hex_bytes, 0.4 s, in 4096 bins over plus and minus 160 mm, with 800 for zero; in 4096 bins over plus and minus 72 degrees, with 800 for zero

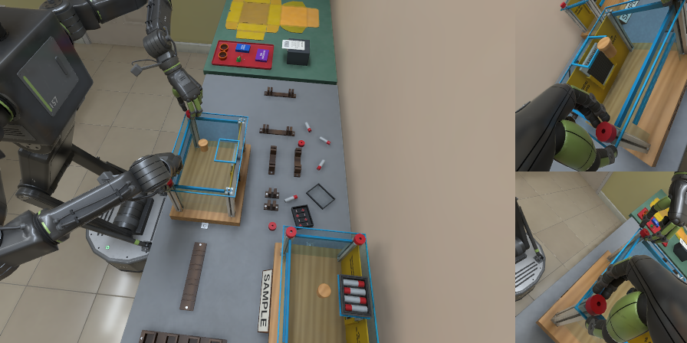R -242 680 410, 0 100 -1, -16 1 99, 31, tips 14 24 124, 24 70 125, 7 70 125, -10 40 65, -22 39 59. L -217 679 691, -1 100 1, -76 -1 65, 31, tips 15 -23 124, 24 -70 126, 6 -70 125, -10 -40 66, -21 -38 59. Base. Camera 892, 2 83 55, 100 -3 0

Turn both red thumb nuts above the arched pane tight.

7F680A7FB7F67F6353AD48008008008008008008008008008008008008008008008007F17F580480734CABB800800800800800800800800800800800800800800800800800800
